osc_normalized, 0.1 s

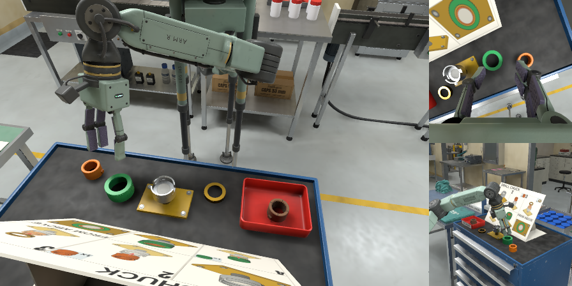R 723 -266 107, 32 -12 -94, -61 -78 -11, 60. Base. Camera 1113 -79 504, -70 7 -71, 8 100 2

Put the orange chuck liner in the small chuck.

[-0.031, -0.107, -0.048, 0.066, 0.148, -0.060, 0.00, 0.000, 0.000, 0.000]
